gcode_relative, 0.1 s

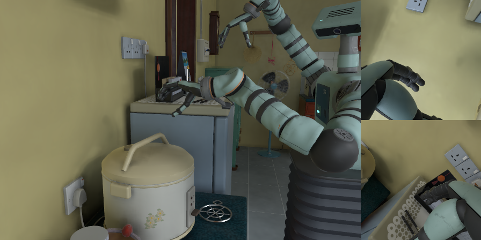R 404 38 574, 0 0 -100, 100 0 0, 81, tips 13 -10 103, 18 89 104, 3 90 105. L 575 328 393, 72 16 -67, -67 44 -60, 55, tips 13 -5 105, 18 -73 106, 4 -73 105. Camera 355 1136 527, 22 -95 -21, -97 -22 0

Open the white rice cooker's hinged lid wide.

T2 G91 G1 X0.2 Y-0.1 Z-7.9 A0.0 B0.0 C0.0 S55.4
